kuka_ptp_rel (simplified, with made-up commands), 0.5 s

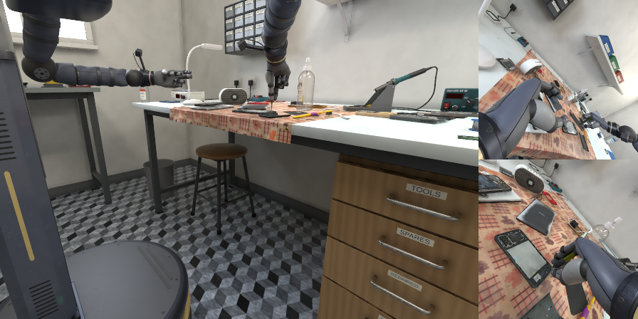R joints 62 43 -86 90 49 -32 30, 607 -138 819, 11 10 -99, 84 52 14, 4, tips 15 38 124, 24 58 126, 6 55 124, -10 43 56, -22 42 51. L joints -17 27 6 103 121 -36 -3, 471 230 904, 29 -96 0, -96 -29 0, 35, tips 15 -22 124, 24 -72 125, 6 -72 125, -10 -40 66, -22 -39 59. Torso joints 702. Base. Camera -69 -724 856, 63 72 -29, 75 -66 0

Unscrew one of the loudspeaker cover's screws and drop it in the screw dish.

R: PTP_REL {A1 -0.14, A2 -0.12, A3 -0.01, A4 -0.25, A5 -0.07, A6 0.18, A7 -0.06}
R: GRIP(0.0)
R: SET_thumb({thumb_x 0.9, thumb_y 3.0, thumb_z -1.0})
R: SET_index({index_x 0.0, index_y -1.0, index_z -1.0})
R: SET_middle({middle_x -0.1, middle_y -1.6, middle_z -0.6})
L: GRIP(34.6)
